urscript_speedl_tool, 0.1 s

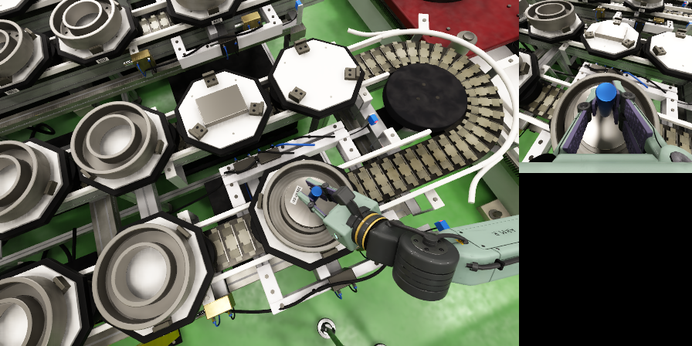R 83 534 137, -50 64 58, 75 -1 66, 20. Camera 1575, -5 94 33, 100 5 0

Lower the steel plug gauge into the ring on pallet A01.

speedl(in_tool([-0.004, 0.007, -0.005, 0.05, 0.18, 0.06]), a=5)
rq_move(255)
